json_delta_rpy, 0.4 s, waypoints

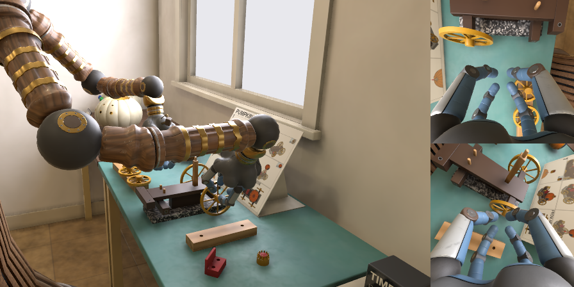R 618 -365 115, -3 63 -78, 97 -16 -17, 30, tips 0 -26 178, 25 -2 178, -1 24 178, -25 -3 178. L 527 -57 94, 4 -34 -94, -63 -74 24, 33, tips 0 27 178, 26 -1 178, -3 -26 178, -26 3 178. Base. Camera 197 -1237 546, 39 87 -29, 91 -40 3

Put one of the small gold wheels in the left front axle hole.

{"right": {"position": {"x": -15.5, "y": 5.2, "z": 47.7}, "rotation": {"roll": -2.9, "pitch": -22.0, "yaw": 27.6}, "grip": 0.16, "thumb": {"thumb_x": 0.0, "thumb_y": -0.4, "thumb_z": 0.7}, "index": {"index_x": 1.2, "index_y": 0.8, "index_z": 0.5}, "middle": {"middle_x": 1.0, "middle_y": 1.8, "middle_z": 0.7}, "ring": {"ring_x": -1.9, "ring_y": 1.8, "ring_z": 0.6}}, "left": {"position": {"x": -80.4, "y": 30.9, "z": 6.1}, "rotation": {"roll": 19.1, "pitch": 2.3, "yaw": 1.7}, "grip": 0.18, "thumb": {"thumb_x": 0.0, "thumb_y": 0.1, "thumb_z": -0.1}, "index": {"index_x": 1.9, "index_y": 0.6, "index_z": 0.3}, "middle": {"middle_x": 0.9, "middle_y": -2.5, "middle_z": 0.4}, "ring": {"ring_x": -2.5, "ring_y": -0.9, "ring_z": 0.6}}, "base": {"forward": 0.0, "left": -0.1, "turn_left": 0.0}}
